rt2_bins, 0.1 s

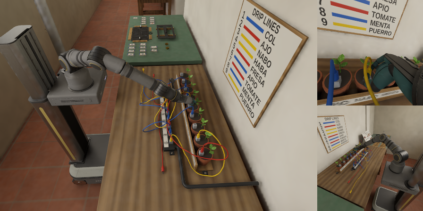R 689 -161 921, 38 44 -81, 83 -55 10, 2, tips 18 28 90, 16 49 91, 5 38 53. Base. Camera 477 -878 1613, 4 71 -70, 100 -5 0

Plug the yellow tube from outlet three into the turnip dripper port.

0 128 128 128 132 129 125 255 128 128 128 128 128 128 128 128 128 128 128 128
